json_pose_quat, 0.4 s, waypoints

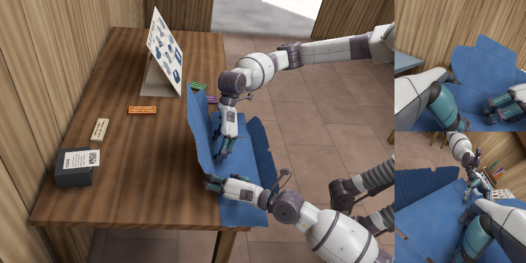R 743 -54 808, 30 0 -95, -11 99 -3, 82, tips 21 7 153, 30 109 155, 6 109 154. L 744 109 820, 35 -80 -49, -94 -26 -24, 81, tips 22 -7 153, 30 -110 154, 6 -108 155. Base. Camera 900 818 1673, -6 -74 -67, -100 2 7
{"right": {"position": [0.743, -0.054, 0.808], "rotation": [0.153, -0.058, 0.986, -0.009], "gripper": 0.082, "thumb": [0.021, 0.007, 0.153], "index": [0.030, 0.109, 0.155], "middle": [0.006, 0.109, 0.154]}, "left": {"position": [0.744, 0.109, 0.820], "rotation": [0.215, 0.648, -0.570, 0.457], "gripper": 0.081, "thumb": [0.022, -0.007, 0.153], "index": [0.030, -0.110, 0.154], "middle": [0.006, -0.108, 0.155]}, "base": [0.000, 0.000, 0.000]}

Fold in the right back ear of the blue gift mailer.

{"right": {"position": [0.727, -0.056, 0.807], "rotation": [0.155, -0.065, 0.986, -0.015], "gripper": 0.081, "thumb": [0.021, 0.008, 0.153], "middle": [0.005, 0.109, 0.155]}, "left": {"position": [0.744, 0.109, 0.819], "rotation": [0.215, 0.648, -0.571, 0.457], "gripper": 0.080, "index": [0.030, -0.107, 0.155], "middle": [0.006, -0.109, 0.155]}}
